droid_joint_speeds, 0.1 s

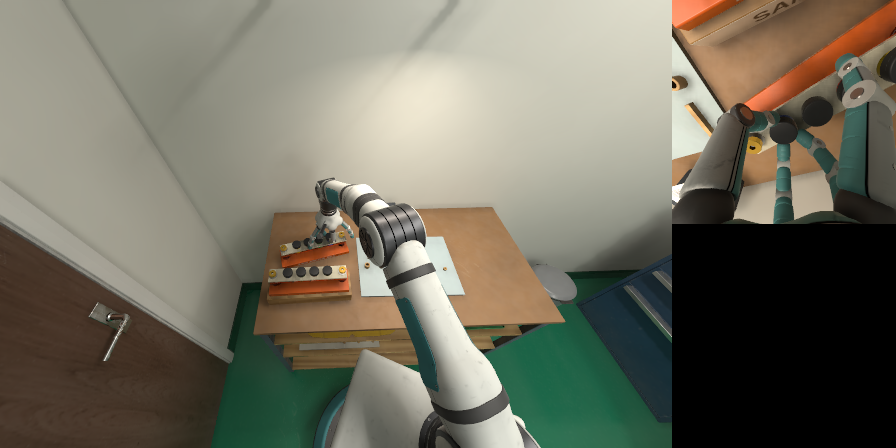R joints -43 63 60 0 57 2, 564 478 950, 0 0 -100, 75 66 0, 30, tips 0 -22 146, 89 -29 145, 13 18 146, -14 19 146, -89 -29 145. Torso joints 796. Base. Camera 14 220 1738, 60 25 -76, 39 -92 0

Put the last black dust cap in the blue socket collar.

[0.00, 0.03, -0.02, 0.00, -0.01, 0.00, 0.90, 0.000, 0.000, 0.000, 0.000, 0.000, 0.000, 0.000, 0.000, 0.000, 0.000, 0.000, 0.000, 0.000, 0.000, 0.000, 0.000, 0.000, 0.000, 0.00]
